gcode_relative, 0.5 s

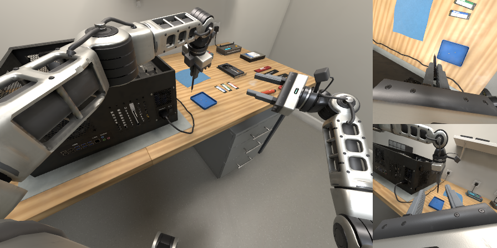R 568 -83 166, 32 95 0, 82 -28 51, 50. L 685 134 115, 35 13 -93, -53 -79 -31, 8. Camera 118 20 408, 68 18 -71, 25 -97 0

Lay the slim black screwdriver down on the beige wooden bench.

T2 G91 G1 X-1.2 Y0.5 Z17.3 A-0.8 B-0.7 C1.3 S0.0
